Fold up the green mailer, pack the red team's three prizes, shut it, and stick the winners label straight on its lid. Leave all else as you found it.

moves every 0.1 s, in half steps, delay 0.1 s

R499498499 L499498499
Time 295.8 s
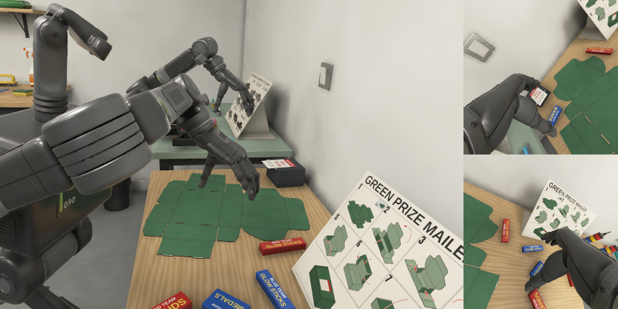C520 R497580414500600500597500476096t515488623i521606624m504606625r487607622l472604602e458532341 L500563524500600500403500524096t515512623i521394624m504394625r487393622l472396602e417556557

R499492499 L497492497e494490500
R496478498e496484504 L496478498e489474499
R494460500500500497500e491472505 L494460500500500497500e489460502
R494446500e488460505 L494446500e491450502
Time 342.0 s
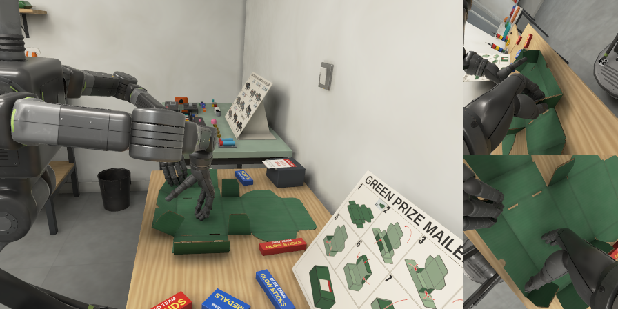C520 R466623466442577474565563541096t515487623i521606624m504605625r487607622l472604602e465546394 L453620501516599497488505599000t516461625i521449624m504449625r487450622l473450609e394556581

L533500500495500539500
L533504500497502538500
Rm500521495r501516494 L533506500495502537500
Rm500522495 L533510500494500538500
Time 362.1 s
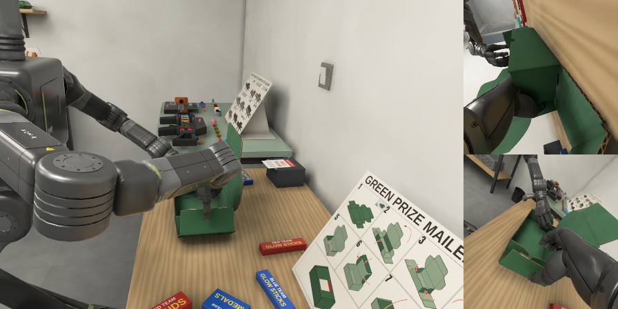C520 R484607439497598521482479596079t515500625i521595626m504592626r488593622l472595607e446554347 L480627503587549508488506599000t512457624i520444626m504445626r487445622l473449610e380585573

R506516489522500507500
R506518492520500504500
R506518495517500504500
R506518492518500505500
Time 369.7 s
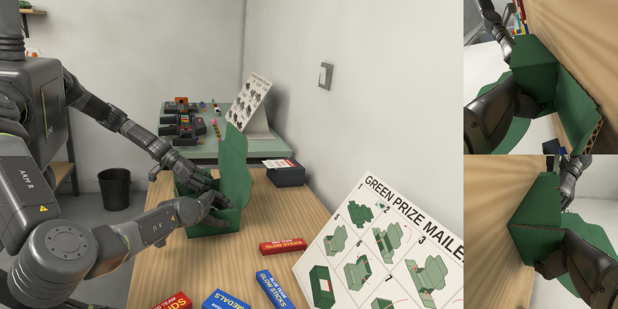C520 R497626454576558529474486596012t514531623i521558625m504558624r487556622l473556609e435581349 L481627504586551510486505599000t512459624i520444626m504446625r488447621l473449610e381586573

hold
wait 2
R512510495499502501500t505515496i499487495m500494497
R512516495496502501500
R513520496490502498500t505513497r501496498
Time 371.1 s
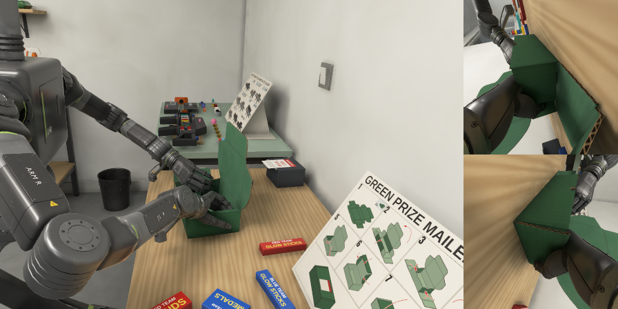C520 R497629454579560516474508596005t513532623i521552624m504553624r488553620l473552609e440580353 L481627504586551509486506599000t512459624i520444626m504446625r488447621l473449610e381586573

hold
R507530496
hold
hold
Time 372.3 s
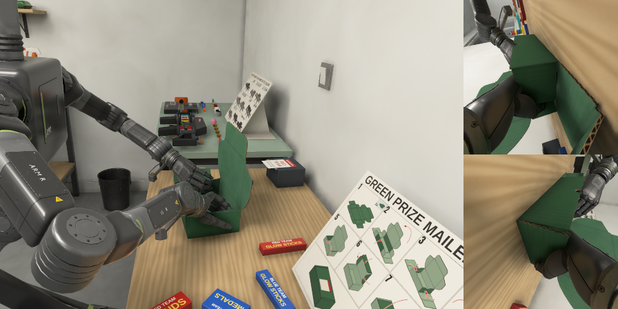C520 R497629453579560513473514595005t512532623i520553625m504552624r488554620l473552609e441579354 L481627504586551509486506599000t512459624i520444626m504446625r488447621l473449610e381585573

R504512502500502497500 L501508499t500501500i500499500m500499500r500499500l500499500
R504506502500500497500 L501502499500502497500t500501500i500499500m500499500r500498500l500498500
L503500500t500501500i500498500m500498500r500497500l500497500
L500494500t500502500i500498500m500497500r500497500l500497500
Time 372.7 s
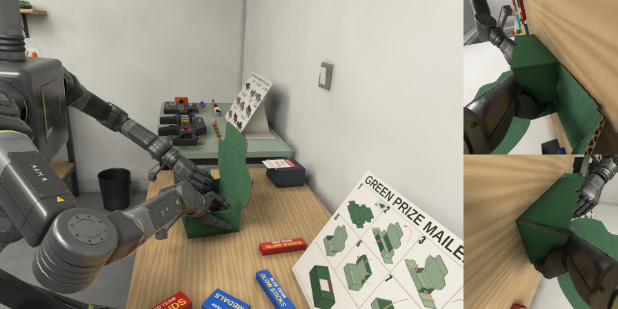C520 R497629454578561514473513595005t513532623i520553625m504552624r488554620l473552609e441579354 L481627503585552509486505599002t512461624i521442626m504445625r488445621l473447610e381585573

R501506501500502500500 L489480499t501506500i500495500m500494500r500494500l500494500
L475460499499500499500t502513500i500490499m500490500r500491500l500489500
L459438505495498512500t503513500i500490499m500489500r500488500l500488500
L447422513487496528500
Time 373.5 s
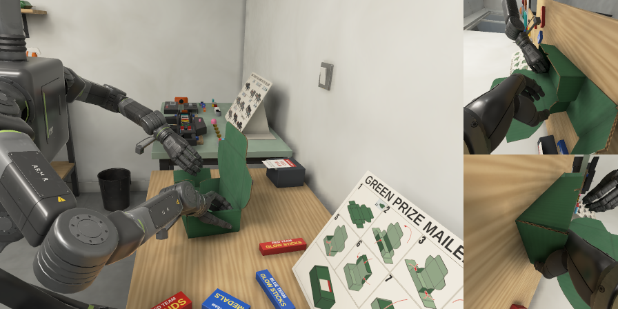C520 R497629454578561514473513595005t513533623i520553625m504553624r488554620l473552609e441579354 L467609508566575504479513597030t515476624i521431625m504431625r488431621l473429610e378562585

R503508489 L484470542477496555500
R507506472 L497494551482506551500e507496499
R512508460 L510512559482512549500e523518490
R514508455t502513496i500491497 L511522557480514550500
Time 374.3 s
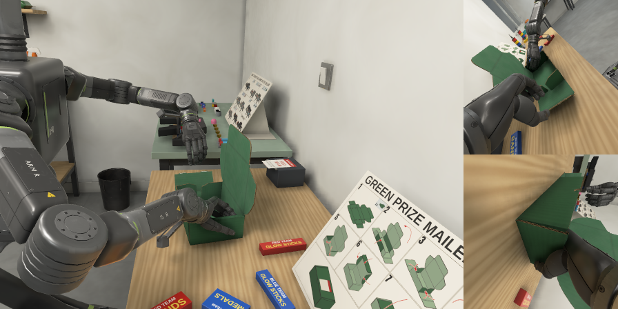C520 R500629445578561514473513595005t513533623i521553625m504553624r488554620l473552609e439574347 L465612523507598480475521595030t515476624i521430625m504431625r488430621l473429610e388563581

hold
R500508492
hold
hold
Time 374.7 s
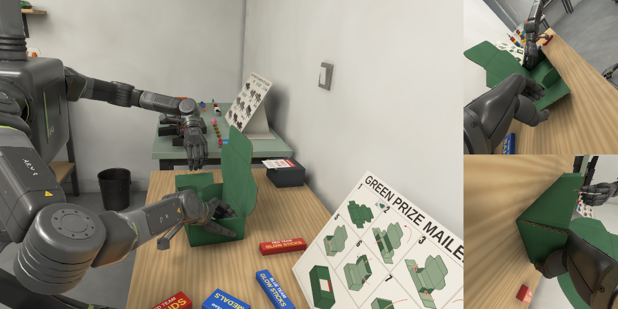C520 R500629444578561514473513596005t513533623i521553625m504553624r488554620l473552609e439573347 L465614522505598480475521595030t515476624i521430625m504431625r488430621l473429610e388564581

hold
L499496499
hold
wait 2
R502510493t502512496i499491496 L499524490500496500500t500495500i500504500m500505500r500505500l500505500
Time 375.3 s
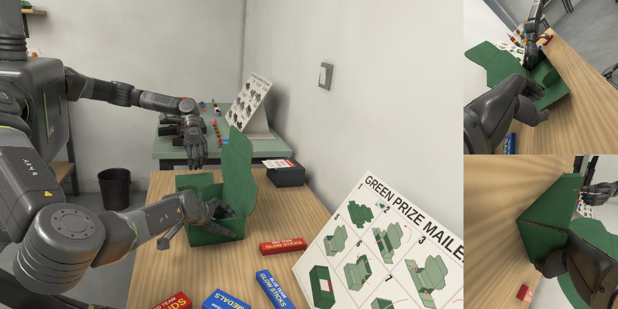C520 R500629444578561514473513596005t513533623i521553625m504553624r488554620l473552609e439573347 L465614522505598480475521595030t515476624i521430625m504431625r488430621l473429610e388563581

R502514493t502511497 L500548482500492500500
R502516493t502510497r500501501 L501556477t500495500i500504500m500505500r500505500l500505500
R502518493i500492497 L505542479t500496500i500504500m500505500r500505500l500506499
Ri500493497 L505524485t500496500i500504500m500505500r500505500l500506500
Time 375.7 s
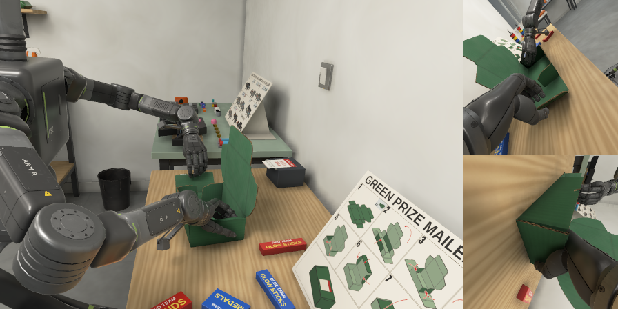C520 R500629444578561514473512596005t512533623i520553625m504553624r488555621l473552609e439573347 L465622519506598480472521594020t515471624i521435625m504436625r488436621l473434610e389568579

Rr500499500 Li500504500m500505500r500505500l500506500
R500518492 Lt500496500i500505500m500505500r500505500l500505500
Rt502510497m500499499 Lt500496500i500505500m500505500r500505500l500506500
Lt500496500i500505500m500505500r500505500l500506500
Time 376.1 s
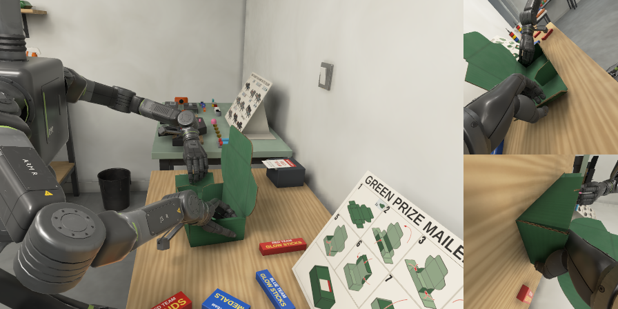C520 R500629444578561514473512596005t512532623i521553625m504553624r488554621l473552609e439573347 L466624518506598480472521594010t515467624i521440625m504442625r488442622l472441609e389568579

Lt500496500i500505500m500505500r500505500l500505500
Rt503510498 Lt500496500i500505500m500505500r500505500
Lt500498500i500505500m500501500
L503490494504500502500i500501499m500502499r500504500l500503500
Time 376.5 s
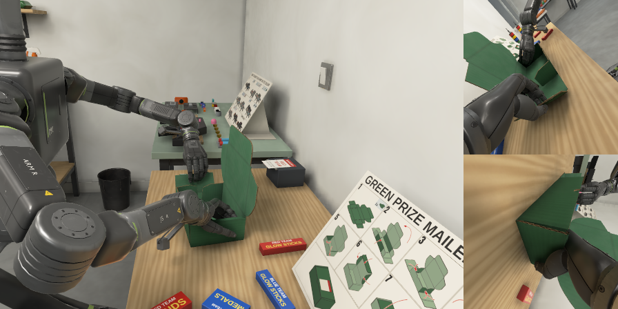C520 R500629444578561514473512595006t512532623i521553625m504553624r488554621l473552609e439573347 L466624518506598480472521594002t515464625i521446626m504447626r487448622l472447609e389568579

L505480488510500502500t501493497i500502498m500503498r500504500e517478501
L507466478517500504500t501488496i500504498m500504498r500502499
L509460471522498507500t501486495i500505498r501503499
L512452460528498510500
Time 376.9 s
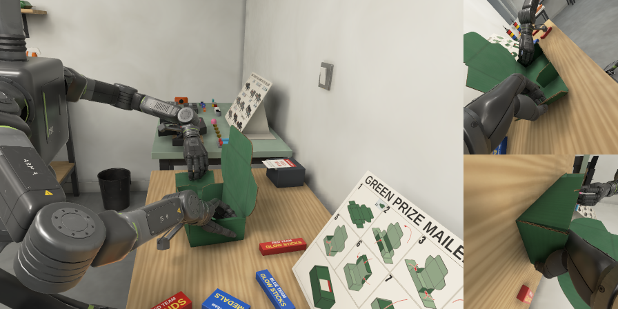C520 R500629444578561514473512595006t512532624i521553625m504553624r488554621l473552609e439573347 L467620515504599488472513595000t515463624i521448624m503448625r487449622l472450609e394563579

L515450448531500510500m501504498r501504498
L520452436533500510500l501501499
L522460429535500512500l501502499
L524470425533498510500m500502499
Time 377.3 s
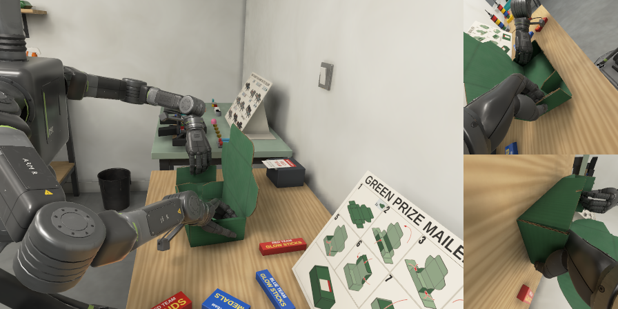C520 R500629444578561515472512595006t512532624i521553625m504553624r488554621l473552609e439573347 L470611505497599511472489595000t515463624i521449624m504449625r487449622l472448610e410556571

L524482425532498509500i499503499r500503499
L524494425532498509500e584470414
L524500428531500507500e574472412
L515502454520500504500i500502500m500501500r501504498
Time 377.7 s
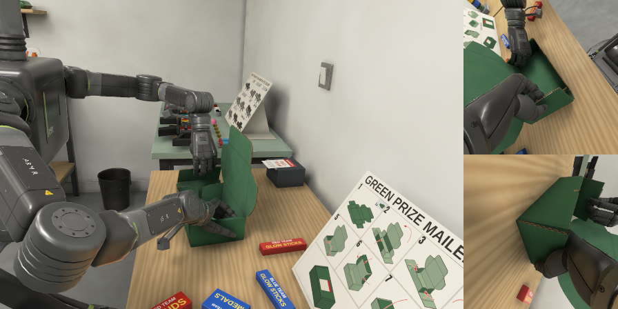C520 R500629444578561514473512595006t512532624i521553625m504553624r488554621l473552609e439573347 L474607491489594534473465590000t515464624i520449624m504449625r487449622l472447610e427550554

L508502482
L501502499i500502499
hold
L500502503494498497500t501490497r500503499l501504499
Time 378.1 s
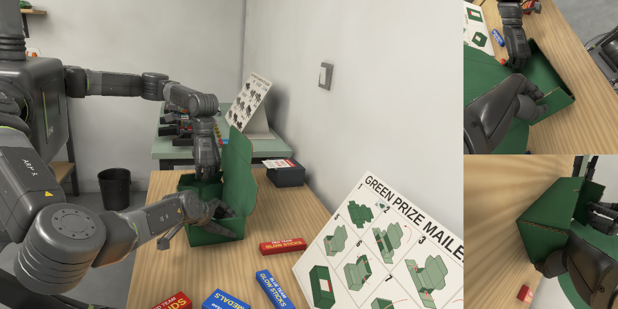C520 R500629444578561514473512596006t512532624i521553625m504553624r488554621l473552609e439573348 L475607487488591540474459587000t515464624i520449624m504449625r487449622l472447610e429549550

L501498513478498493500t500497499i500501500m500501500r500501500l500501500
L497494524461498490500t500501500i500500501m500499500r500499500l500499500
L495492534461500487500t500501500i500498501m500498500l500498500
L494492532471500489500t500501500i500497500m500497500r500498500l501499499
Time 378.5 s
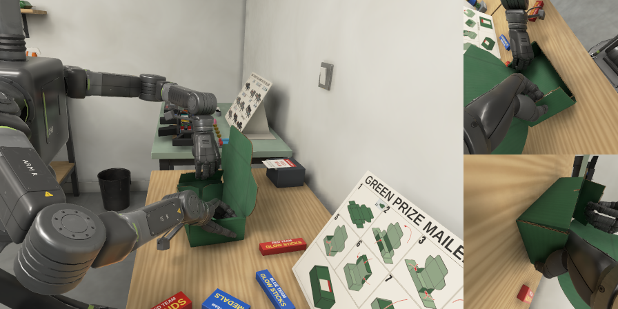C520 R500629444578561514473512596006t512532624i521553625m504553624r488554621l473552609e439573348 L475607489491596527473471592001t515466625i520449625m504449626r487449623l472445611e424552557

L494492532476500492500t500501500i500497500m500497500r500497500
L493494534478498493500t499504499i500492500m500493500r500493500l500496500
L492496536478500493500t499510499i500487500m500487499r501487500l499485500
L493498534476500495500t499515499i500483500m500482500r501485499l498482499
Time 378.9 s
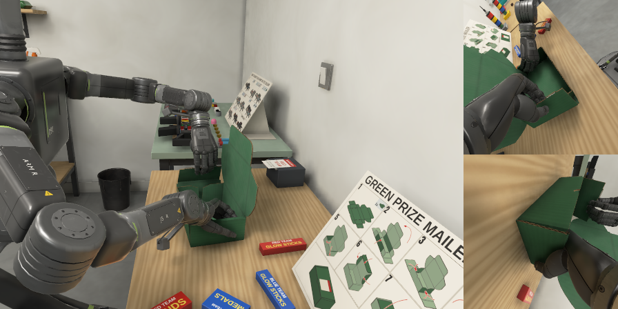C520 R500629444578561514473512596006t512532624i521553625m504553624r488554621l473552609e439573347 L473605496499600507471493595011t515469624i520443625m504443625r487444622l473442610e411557569

L494500529476500495500t500517500i500481500m500481500r501483499l500481499
L494502527476500492500t500517500i500481500m500481500r500482500l499482499
L495506524476500492500t500517500i500481500m500482500r500480500l501485500
L495510521478500493500t500518500i500482500m500482500r500483501l501486498
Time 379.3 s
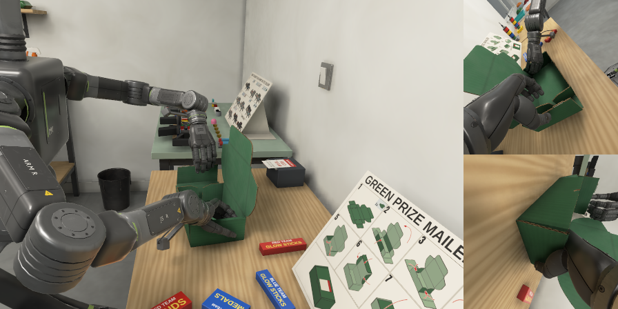C520 R500629444578561514473512596006t512532624i521553625m504553624r488554621l473552609e439573347 L472606501504599490471511595054t515489624i520420625m504420625r488422622l472418610e402562574

L496514517476500495500t500515500i500486500m500485500r500482499l501489497e467520514
L499514514476500495500t500508500i500491500l500491496
L499514511479500495500t500502500
L500516508481500493500
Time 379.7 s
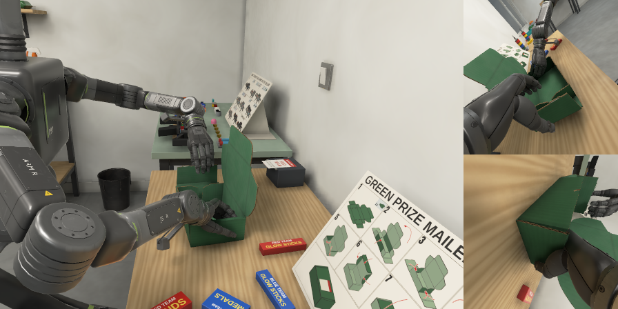C520 R500629444578561514473513596006t512532624i521553625m504553624r488554621l473552609e439573347 L472608505508596473472528592088t515506624i521403625m504403625r488402622l473405607e396567577

L498518507482500495500
L500518508482500495500
L502518509482500495500
L502520509482500495500
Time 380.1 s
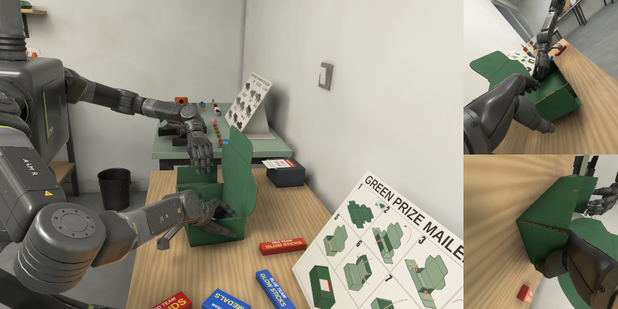C520 R500629444578561514473513596006t512532624i521553625m504553624r488554621l473552609e439573347 L472612506512591461474541587088t515505624i521402625m504402625r488401621l473405607e392572576

L500520506485500495500
L500520503485500495500
L503520500488500495500
L504522496490500498500
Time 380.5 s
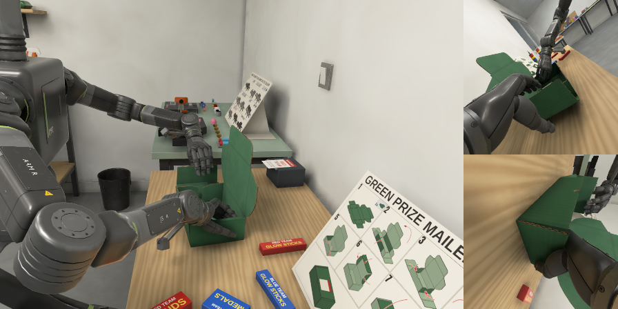C520 R500629444578561514473513596006t512532624i521553625m504553624r488554621l473552609e439573347 L472616507516585450475552582088t515505624i521402625m504402625r488401621l473405607e389578574

L505522490
L508522482
L510512472e515504489
L510500467500500500500e516500491
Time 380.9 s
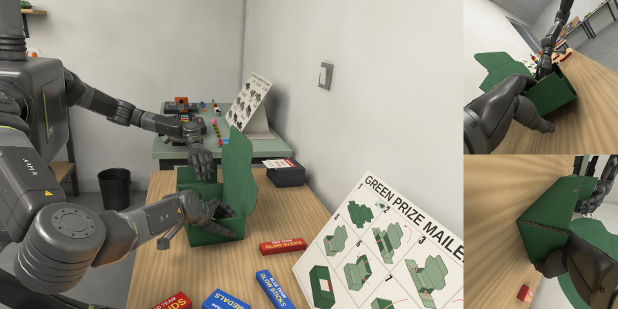C520 R500629444578561514473513596006t512532624i521553625m504553624r488554621l473552609e439573347 L473620504516584448476555580088t515505624i521402625m504402625r488401621l473405607e391581572

L512484465e516496494
L510476467499500499500
L509468468489500497500
L509466471481500493500
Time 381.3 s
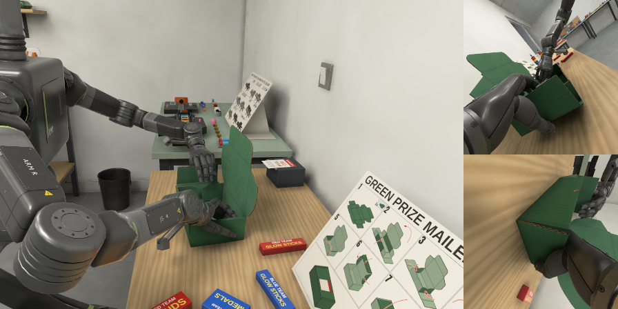C520 R500629444578561514473513596006t512532624i521553625m504553624r488554621l473552609e439573347 L475617498516583447476556580088t515506624i521402625m504402625r488401621l473405607e394581570

L508470474475500493500t501499500
L507478478474500492500
Rt504510497m501499500 L507484481472500493500
L505490485475500493500t500497501
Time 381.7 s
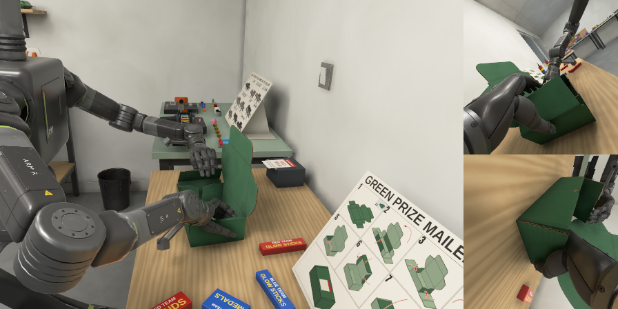C520 R500629444578561514473513596006t512532624i521553625m504553624r488554621l473552609e439573347 L477612493520573435479568570089t515507624i521402625m504402625r488401621l473405607e394586568

L503494489485500495500t500496501
hold
Lt500495501
hold
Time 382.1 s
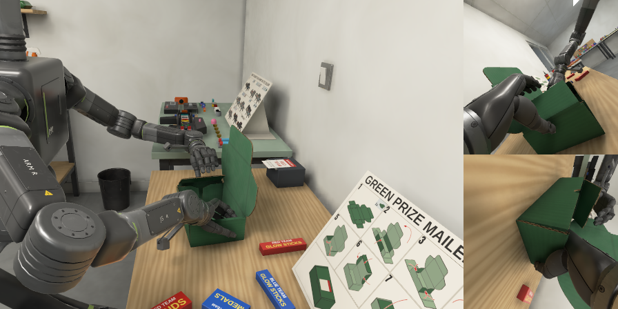C520 R500629444578561514473513596006t512532623i521553625m505553624r488554621l473552609e439573347 L477610491523564427481576562089t515506624i521402625m504402625r488401621l473405607e393590564

L500500497497498500500
L499498496497486500500
L496498496496478498500
L496498496497482500500t501496501
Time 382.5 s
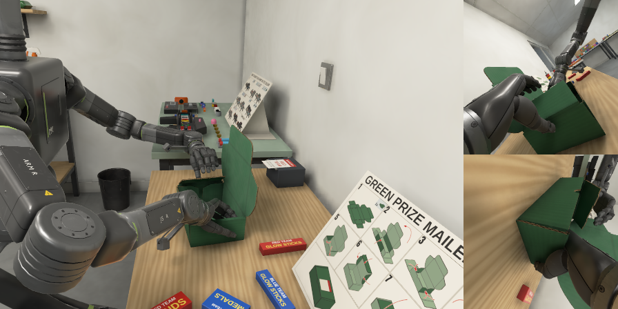C520 R500629444578561514473512595006t512532623i521553625m505553624r488554621l473552609e439573347 L477610490527564428478577560088t514505624i521402625m504402625r488401621l473405607e389591565

hold
L500498497500498500500
Lt503497500
hold
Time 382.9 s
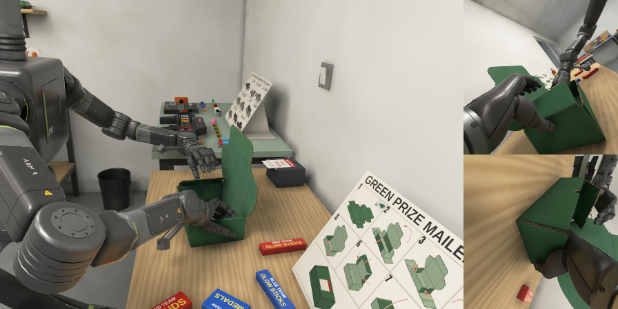C520 R500629444578561514473512595006t512532623i521553625m505553624r488554621l473552609e439573347 L477609490532563429475578558086t514504625i521402625m504402625r488401621l473405607e387592566

Lt502500500i500504500m500503500r500504500l499504502
L500502500t501501500i500509500m500509500r500509500l499509502
L500504500t501501500i500513500m500512500r500513500l500513502
L500506503t501500500i500513500m500512500r500513500l500511500
